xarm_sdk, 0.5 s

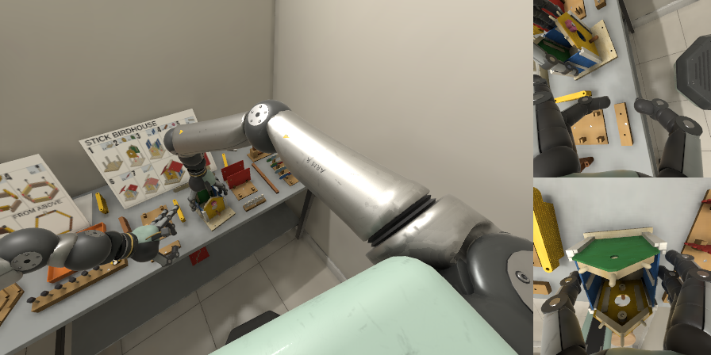R 630 9 66, 0 0 -100, 35 -94 0, 103, tips 0 -66 147, 23 66 147, 0 55 149, -23 66 147. L 473 131 106, 28 -50 -82, -93 9 -37, 29, tips 0 24 129, 23 -100 131, 0 -23 131, -23 -101 131. Base. Camera 128 -29 681, 62 -27 -74, -39 -92 0
right.set_servo_cartesian([630.4, 8.6, 66.2, 180.0, 0.2, 20.2])
right.set_gripper_position(697)
right.move_thumb(0.0, -66.2, 146.7)
right.move_index(23.0, 65.6, 146.6)
right.move_middle(0.0, 54.9, 149.4)
right.move_ring(-23.0, 66.4, 146.7)
left.set_servo_cartesian([473.1, 131.5, 106.2, -155.9, -25.6, -106.6])
left.set_gripper_position(197)
left.move_thumb(0.0, 24.4, 129.1)
left.move_index(23.0, -100.1, 131.4)
left.move_middle(0.0, -22.6, 131.2)
left.move_ring(-23.0, -100.8, 130.9)
base.move(0.0, 0.0, 0.0)

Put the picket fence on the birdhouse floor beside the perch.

right.set_servo_cartesian([630.8, 8.1, 66.1, 180.0, 0.2, 20.2])
right.set_gripper_position(777)
right.move_thumb(0.0, -68.0, 145.2)
right.move_index(23.0, 65.2, 147.4)
right.move_middle(0.0, 65.0, 146.8)
right.move_ring(-23.0, 66.3, 146.8)
left.set_servo_cartesian([492.6, 200.6, 111.3, -177.5, -44.1, -81.6])
left.set_gripper_position(200)
left.move_thumb(0.0, 24.1, 128.9)
left.move_index(23.0, -103.3, 128.3)
left.move_middle(0.0, -23.0, 131.1)
left.move_ring(-23.0, -102.9, 128.9)
